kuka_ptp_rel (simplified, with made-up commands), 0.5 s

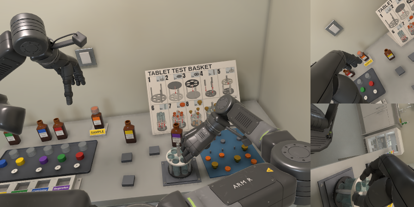R joints 91 69 -97 84 135 -80 -129, 442 -340 108, 35 27 -90, -62 79 0, 18, tips 15 24 125, 15 70 125, 7 43 73, -10 40 65, -22 39 59. L joints 113 11 -64 92 74 -112 74, 436 -13 407, 0 0 -100, -100 0 0, 96, tips 15 12 123, 21 -106 124, 4 -106 125, -13 -107 122, -28 -104 102. Torso joints 303. Base. Camera -198 -300 721, 85 8 -51, 2 -99 -11

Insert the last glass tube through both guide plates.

R: PTP_REL {A1 0.32, A2 -0.56, A3 -1.94, A4 -0.83, A5 0.75, A6 0.99, A7 -1.36}
R: GRIP(17.9)
R: SET_middle({middle_x 0.0, middle_y 0.0, middle_z 1.2})
L: PTP_REL {A1 -0.32, A2 0.09, A3 -0.13, A4 0.39, A5 -0.09, A6 0.11, A7 0.25}
SET_torso({t1 2.4})
